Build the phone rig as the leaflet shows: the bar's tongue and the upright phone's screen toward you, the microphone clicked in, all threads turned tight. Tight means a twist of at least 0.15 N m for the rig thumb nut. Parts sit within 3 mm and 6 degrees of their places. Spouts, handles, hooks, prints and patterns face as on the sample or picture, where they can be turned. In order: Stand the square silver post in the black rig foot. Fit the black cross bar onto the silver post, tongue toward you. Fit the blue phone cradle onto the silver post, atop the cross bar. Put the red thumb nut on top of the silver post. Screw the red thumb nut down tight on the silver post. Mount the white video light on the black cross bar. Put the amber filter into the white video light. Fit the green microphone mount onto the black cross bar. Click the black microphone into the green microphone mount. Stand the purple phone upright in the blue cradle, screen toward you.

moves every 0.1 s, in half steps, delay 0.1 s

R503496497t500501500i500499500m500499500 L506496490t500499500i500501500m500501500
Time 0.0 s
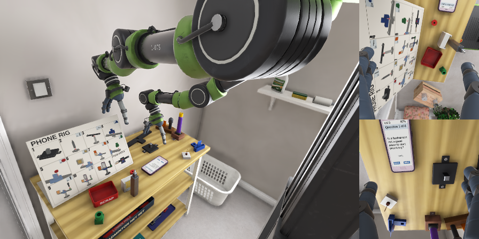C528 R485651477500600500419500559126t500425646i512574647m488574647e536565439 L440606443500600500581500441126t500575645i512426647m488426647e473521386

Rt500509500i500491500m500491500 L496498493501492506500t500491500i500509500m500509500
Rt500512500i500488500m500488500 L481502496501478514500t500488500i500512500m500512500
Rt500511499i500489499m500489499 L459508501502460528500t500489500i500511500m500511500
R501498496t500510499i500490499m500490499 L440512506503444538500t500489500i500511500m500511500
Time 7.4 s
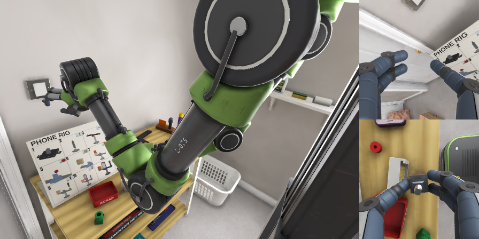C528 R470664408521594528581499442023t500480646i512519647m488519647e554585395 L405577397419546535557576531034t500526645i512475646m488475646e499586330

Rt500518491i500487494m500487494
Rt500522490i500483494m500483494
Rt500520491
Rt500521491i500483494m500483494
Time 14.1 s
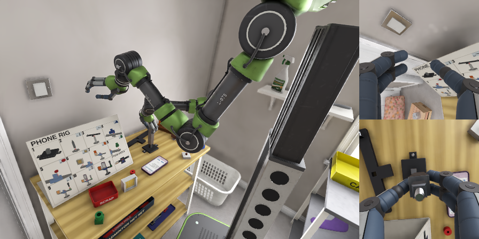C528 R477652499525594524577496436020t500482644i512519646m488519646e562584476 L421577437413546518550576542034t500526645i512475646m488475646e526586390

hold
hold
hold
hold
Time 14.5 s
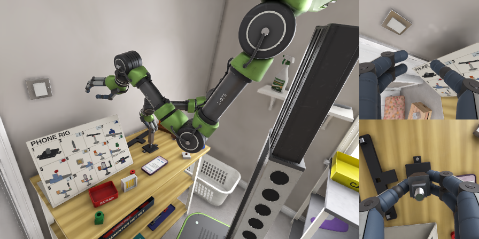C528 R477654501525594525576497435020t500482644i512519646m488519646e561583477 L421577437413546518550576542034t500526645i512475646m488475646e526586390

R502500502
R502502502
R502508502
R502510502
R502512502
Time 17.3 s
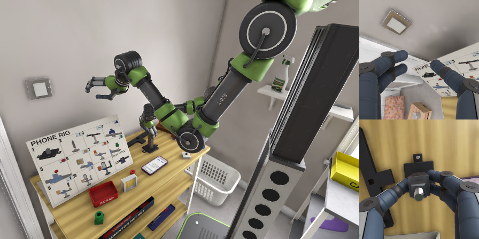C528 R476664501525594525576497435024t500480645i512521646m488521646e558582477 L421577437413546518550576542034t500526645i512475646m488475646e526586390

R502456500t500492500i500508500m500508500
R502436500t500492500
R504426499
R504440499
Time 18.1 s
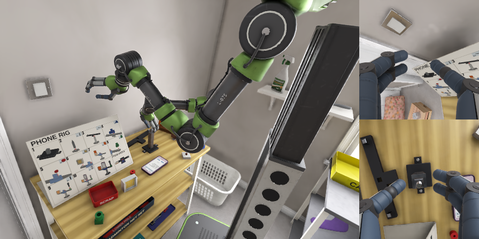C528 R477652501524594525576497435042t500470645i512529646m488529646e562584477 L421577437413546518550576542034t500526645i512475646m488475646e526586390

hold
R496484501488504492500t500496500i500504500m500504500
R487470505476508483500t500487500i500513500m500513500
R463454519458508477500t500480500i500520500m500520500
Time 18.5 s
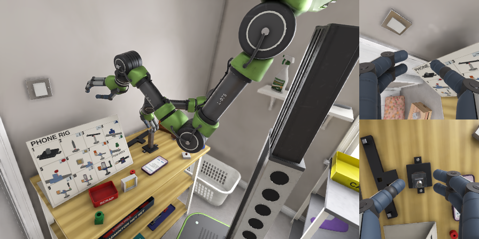C528 R477652501525594524576496435044t500469646i512530646m488530646e561583477 L421577437413546518550576542034t500526645i512475646m488475646e526586390

R441450536448506479500t500482500i500518500m500518500
R420468562452498497500
R410496580464488521500
R425534583481482541500
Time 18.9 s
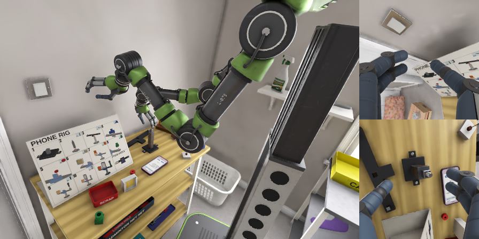C528 R469646505535594501572474436084t500449646i512549647m488550647e547575483 L421577437413546518550576542034t500526645i512475646m488475646e526586390

R445560574494478555500
R467564555504480552500
R482556539506484546500
R491536523507490531500
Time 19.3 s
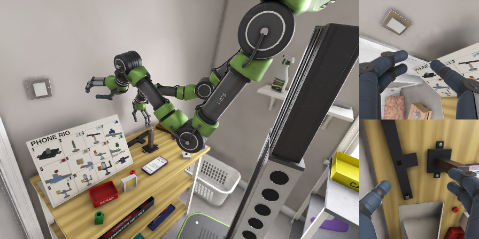C528 R458654517511599497584489447087t500447646i512551647m488551647e549576490 L421577437413546518550576542034t500526645i512475646m488475646e526587390

R496520511504494518500
hold
hold
hold
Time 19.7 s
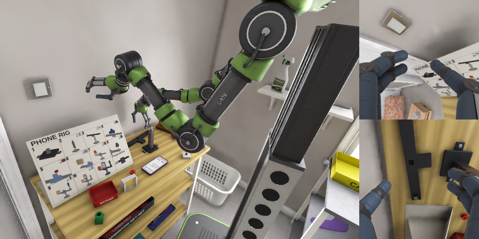C528 R456657520501600499586499450087t500447646i512551647m488551647e552577490 L421577437413546518550576542034t500526645i512475646m488475646e526586390

hold
hold
hold
R502502500 L502502500
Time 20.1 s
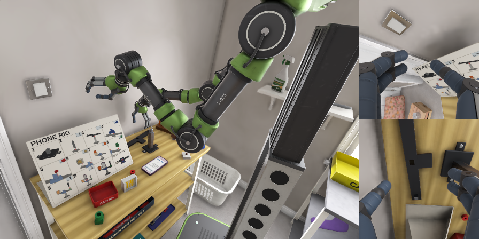C528 R456657520501600500586499450087t500447646i512551647m488551647e552578490 L421577437413546518549576542034t500526645i512475646m488475646e526586390

R502516500e496514501 L502516500e496516501
R502534500e496532501 L502534500e496534501
R504554499e494548501 L502554500e498552500
R504566499e492552502 L502566500e502558500
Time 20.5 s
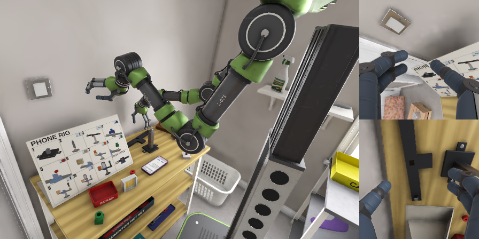C528 R456661520501600500586499450087t500447646i512551647m488551647e552581490 L421580437413546518550576542034t500526645i512475646m488475646e526590390

R502566500e492552502 L502566500e502558500
R502560500e492554502 L504562499e500558500
R502556500e494554501 L504556499e498558500
R502552500e496556501 L504552499e497556503
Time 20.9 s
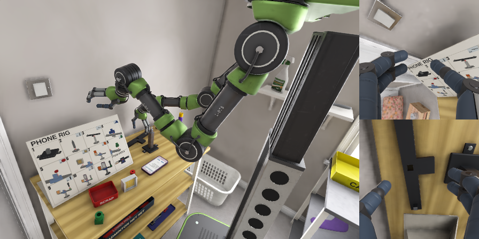C528 R456671520501600499586499450087t500447646i512551647m488551647e551590490 L421591437413546518550576542034t500526645i512475646m488475646e527600390

R502542500e500556500 L502540500e491552504
R502524500
hold
hold
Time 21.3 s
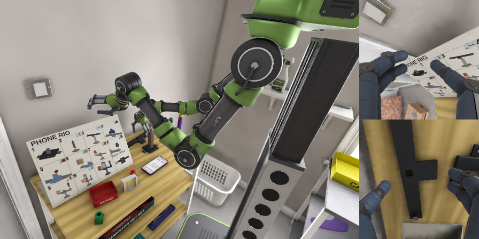C528 R456677520501600500586499450087t500447646i512551647m488551647e552596490 L421597437413546518549576542034t500526645i512475646m488475646e526606390

hold
hold
R504520499
R502538498
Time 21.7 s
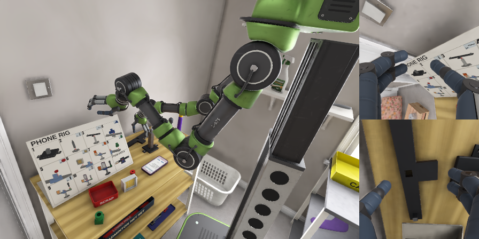C528 R456677520501600500586499450087t500447646i512551647m488551647e552597490 L421597437413546518549576542034t500526645i512475646m488475646e526606390

R503554497
R502556498
R502546500
R504534499
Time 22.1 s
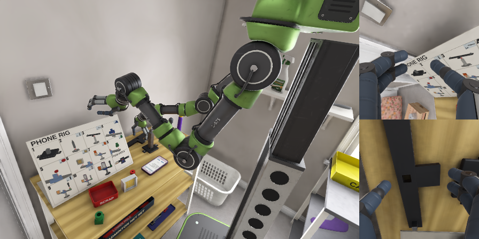C528 R456685519501600499586499450087t500447646i512551647m488551647e548594491 L421597437413546518550576542034t500526645i512475646m488475646e526606390

R502518500
R504508499
hold
hold
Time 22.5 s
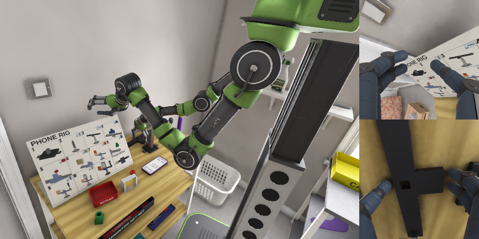C528 R456688519501600500586499450087t500447646i512551647m488551647e546593491 L421597437413546518549576542034t500526645i512475646m488475646e526606390

Rt500503500i500496500m500496500
Rt500511500i500488500m500488500
Ri500488500m500488500
Rt500511500i500489500m500489500
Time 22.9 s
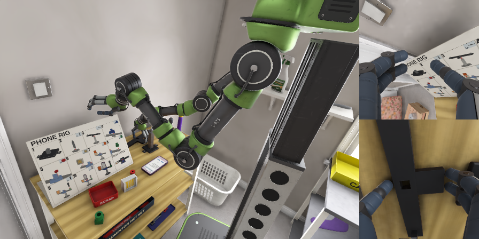C528 R456688519500600500586500450073t500453646i512543647m488543647e546593491 L421597437413546518550576542034t500526645i512475646m488475646e526606390

Rt500501500i500499500m500499500
Rt500507500i500496500m500495500
Rt500514498i500491499m500491499
Rt500518498i500487499m500487499
hold
Rt500518498i500485498m500485498
hold
R502492500
R502480502
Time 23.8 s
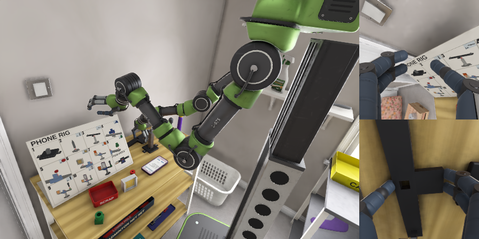C528 R456688519501600500586499450070t500455645i512542646m488542646e546593491 L421597437413546518549576542034t500526645i512475646m488475646e526606390

R502464500
R502452500
R504460499 L504498499
hold
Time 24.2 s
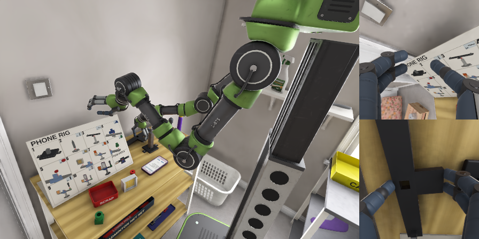C528 R456684519501600500586499450070t500455645i512542646m488542646e549595491 L421597437413546518550576542034t500526645i512475646m488475646e526606390

R504488499
hold
hold
hold
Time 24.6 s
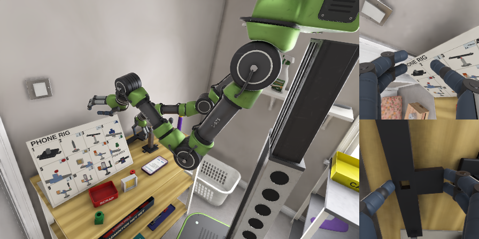C528 R456682519501600500586499450070t500455645i512542646m488542646e550596490 L421597437413546518550576542034t500526645i512475646m488475646e526606390

R504472499497504497500
R508444498495508495500
R512406497491514490500
R518380496489516488500
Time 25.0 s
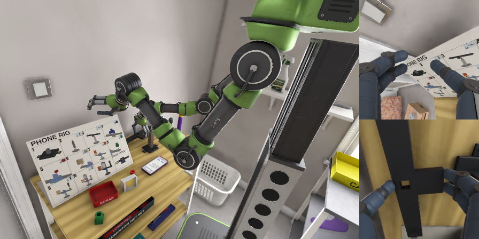C528 R457676519503600497585496447070t500455645i512542646m488542646e552597490 L421597437413546518550576542034t500526645i512475646m488475646e526606390

R525362492489518486500
R534354486489518486500
R545356473491516488500
R560366458494514491500
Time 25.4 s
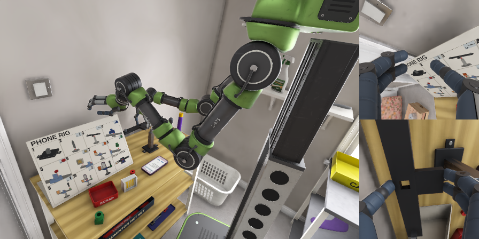C528 R460657518508599492580489440070t500455645i512542646m488542646e554598490 L421597437413546518550576542034t500526645i512475646m488475646e526606390

R575392435500510500500
R588418420508506506500
R594452409513502513500
R589478412516500515500
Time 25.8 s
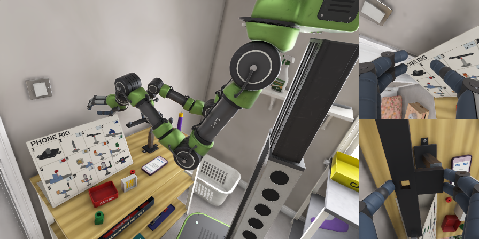C528 R471641509507599492576489436070t500455645i512542646m488542646e561603486 L421597437413546518550576542034t500526645i512475646m488475646e526606390

R569508433513498513500
R544526457510498508500
R522526481
R508518492502500502500
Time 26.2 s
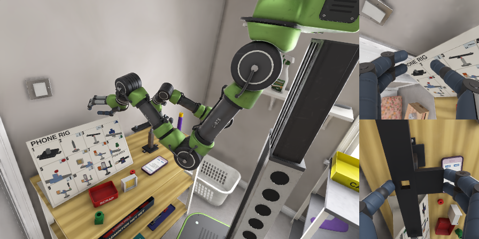C528 R481642498501600500577499436070t500455645i512542646m488542646e577609479 L421597437413546518549576542034t500526645i512475646m488475646e526606390

hold
hold
hold
hold
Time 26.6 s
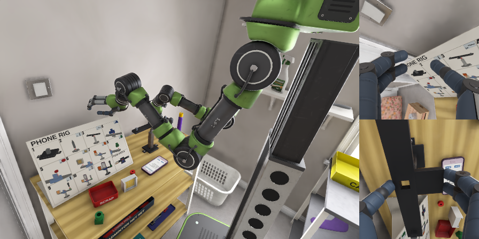C528 R481644498500600500577499436070t500455645i512542646m488542646e578609479 L421597437413546518550576542034t500526645i512475646m488475646e526606390

hold
R502502500
R502508500
R502512500
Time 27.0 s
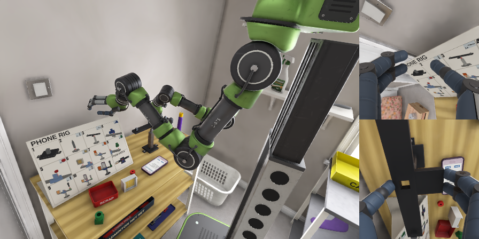C528 R481644498500600500577499436070t500455645i512542646m488542646e578609479 L421597437413546518550576542034t500526645i512475646m488475646e526606390

R504514499
R504514499
R502514500
R502514500
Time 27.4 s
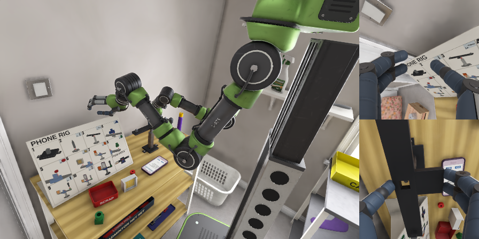C528 R481647498501600500577499436070t500455645i512542646m488542646e579609479 L421597437413546518549576542034t500526645i512475646m488475646e526606390

R502514500
R502514500
R502514500
R502514500
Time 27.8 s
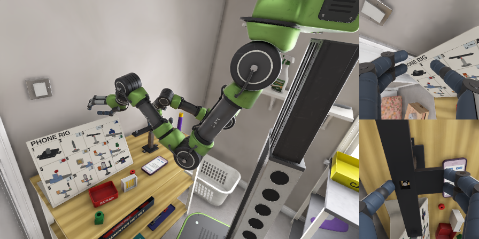C528 R481649498500600500577499436070t500455645i512542646m488542646e579609479 L421597437413546518550576542034t500526645i512475646m488475646e526606390

R502514500
R502514500
R502514500
R502514500
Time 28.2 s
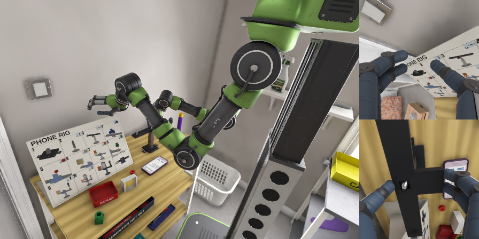C528 R481652498500600500577499436070t500455645i512542646m488542646e580610479 L421597437413546518550576542034t500526645i512475646m488475646e526606390

R502514500
R502514500
R502514500
R504514499
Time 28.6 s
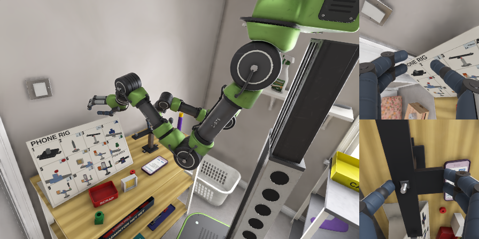C528 R481654498500600500577499436070t500455645i512542646m488542646e580610479 L421597437413546518550576542034t500526645i512475646m488475646e526606390

R504514499
R502510500
R502506500
hold
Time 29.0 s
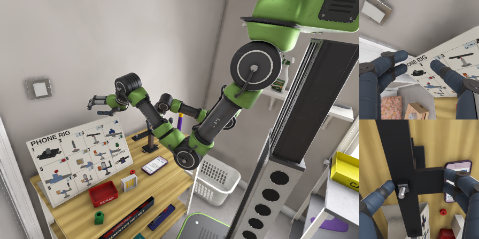C528 R481656498500600500577499436070t500455645i512542646m488542646e580610479 L421597437413546518550576542034t500526645i512475646m488475646e526606390

hold
R502500500t500512499i500490499m500490499
R502498500t500503500i500498500m500498500
R502496500t500499500i500501500m500501500
R502492500t500498500i500502500m500502500
R502476500t500497500i500503500m500503500
R502458500t500495500i500506500m500506500
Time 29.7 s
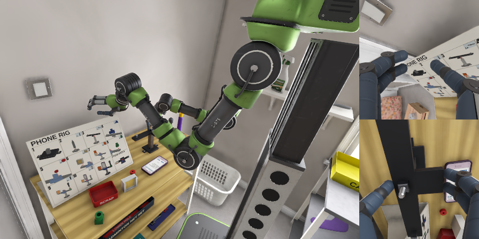C528 R481656498500600500577499436074t500453645i512544646m488544646e580610479 L421597437413546518550576542034t500526645i512475646m488475646e526606390

R502440500t500492500i500509500m500509500
R502434500t500494500
R502446500t500497500
hold
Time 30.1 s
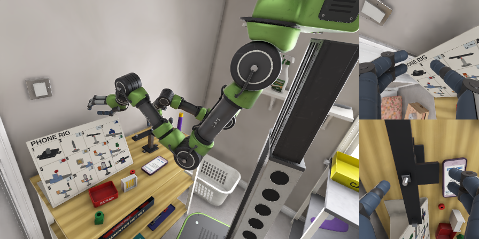C528 R481647498500600500577500436090t500446645i512552647m488552647e579609479 L421597437413546518549576542034t500526645i512475646m488475646e526606390

hold
hold
hold
hold
R520490514501504504500t500509500i500491500m500491500
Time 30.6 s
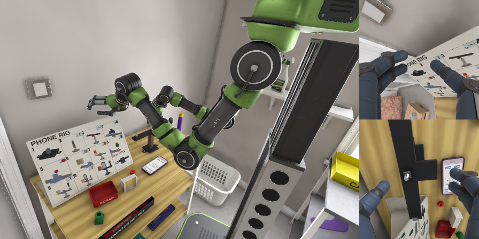C528 R481645498500600500577500436090t500446645i512553646m488553646e578609479 L421597437413546518550576542034t500526645i512475646m488475646e526606390

R540482530504510507500t500513500i500488500m500488500
R569472550507518511500t500512500i500488500m500488500
R591466565507524513500i500494500m500494500
R604460577509528514500t500505500i500496500m500496500
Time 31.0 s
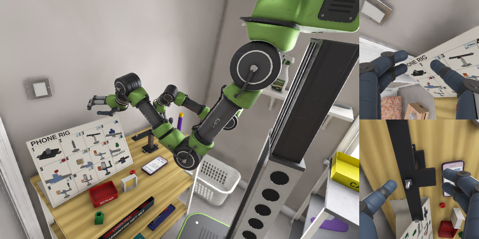C528 R487642502497600502573504432067t500458645i512541646m488541646e583610479 L421597437413546518550576542034t500526645i512475646m488475646e526606390

R611458581510530516500i500497500m500497500
R613456583510530516500t500505500i500495500m500495500
R613456583510530516500t500504500m500497500
R615458582509532514500t500511498i500492499m500492499
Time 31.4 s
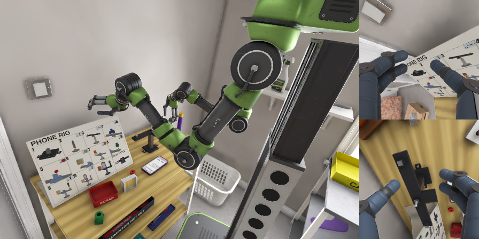C528 R504636515489599507561513422058t500463645i512537646m488537646e598612478 L421597437413546518550576542034t500526645i512475646m488475646e526606390

R615460582509532512500t500502500i500498500m500498500
R617466582506534509500t500498500
R617472580501534506500
R610482575497534503500
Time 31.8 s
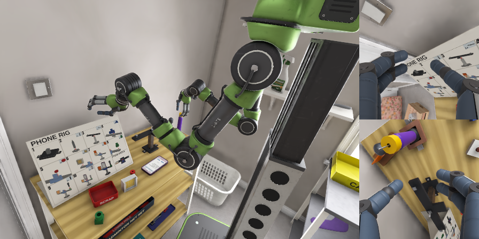C528 R521630528484598513546520413051t500466645i512534646m488534646e610611473 L421597437413546518550576542034t500526645i512475646m488475646e526606390

R600490567492532500500
R582496555491526498500
R563500541491520498500
R540500524
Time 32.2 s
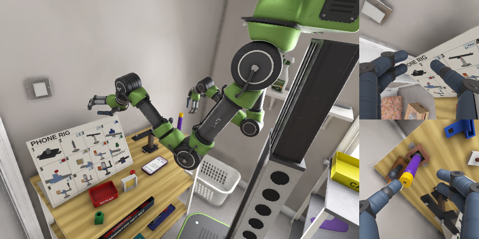C528 R536628538485598512531516406053t500464645i512534646m488534646e614611468 L421597437413546518550576542034t500526645i512475646m488475646e526606390

R521500512498508498500 L506500501498502502500
L521506512494512508500
L543514525488528517500
R502498500 L569524542478546528500
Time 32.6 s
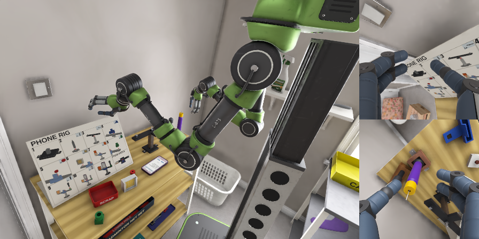C528 R540628540486598511527514405053t500464645i512534646m488534646e613611467 L422598438413545520549578540034t500526645i512475646m488475646e526606390

L591532555472560537500
L605538564467568543500
L614542568464574547500
L617544570462576548500
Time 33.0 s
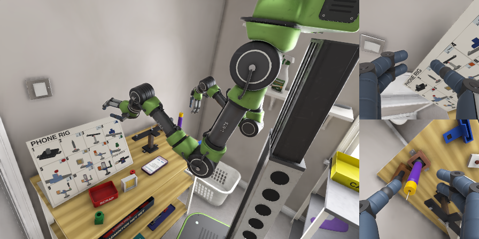C528 R540628540487598511527514405053t500464645i512534646m488534646e613611467 L437603448416531544539592509034t500526645i512475646m488475646e543611384

L614544566463572545500
L585532548475554532500
L551518527
L523506511494514508500
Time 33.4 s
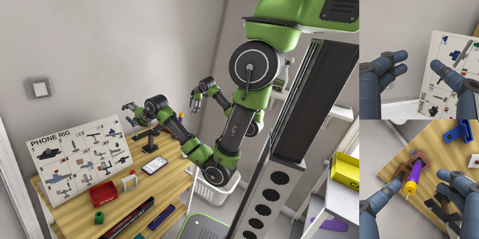C528 R540628540487599511527514405053t500464645i512534646m488534646e613611467 L451608457427524564520597486034t500526645i512475646m488475646e553612379

hold
hold
hold
hold
hold
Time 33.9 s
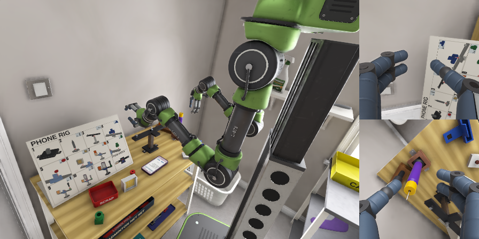C528 R539628540487599511527514405053t500464645i512534646m488534646e613611467 L453609458429524566517597483034t500526645i512475646m488475646e554612378

L502500498
R502500498 L499500496
hold
hold
hold
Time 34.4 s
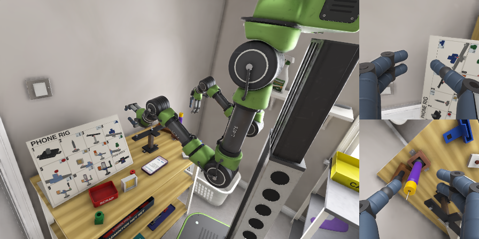C528 R540628540487599511527514405053t500464645i512534646m488534646e613611467 L453609457429524566517597483034t500526645i512475646m488475646e554612378

hold
L537512520489522515500
L573526541478544528500
L604538558470564538500
R503498497 L615542564467572543500
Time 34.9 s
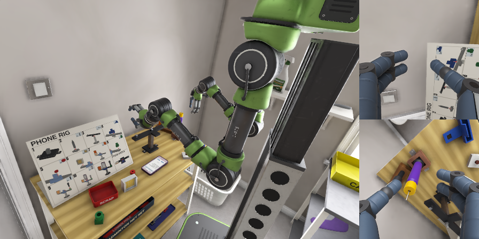C528 R539629540487599511527514405053t500464645i512534646m488534646e613611467 L461612462439523576503596473034t500526645i512475646m488475646e558612375

L620546565465574545500
L620548565463576545500
L620548565463576545500
L620548565463576545500
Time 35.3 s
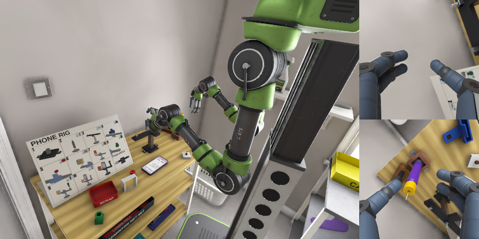C528 R540628540487598511527514405053t500464645i512534646m488534646e613611467 L477618471462526589472588462034t500526645i512475646m488475646e562612371

L620548565464576547500
R502498500 L620550565464576547500
L619552563464576547500
L619552563464578547500
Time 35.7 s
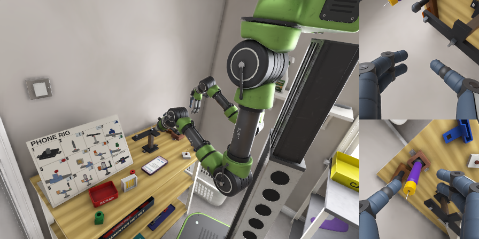C528 R540628540487599511527514405053t500464645i512534646m488534646e613611467 L496626482491538592437569465034t500526645i512475646m488475646e562611368

L619550563464578547500
L619550561464578547500
L617552561464578547500
L616552560464576547500
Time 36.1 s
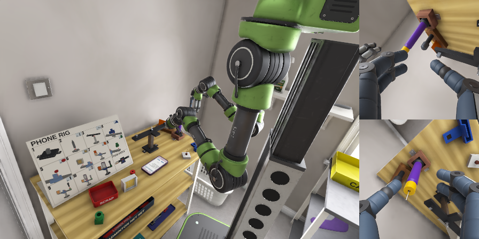C528 R540628540487599511527514405053t500464645i512534646m488534646e613611467 L515635491515556581412545486034t500526645i512475646m488475646e558612371

L614552558464576549500
L612552558464576549500
L608552557462576550500
L605554556462574550500
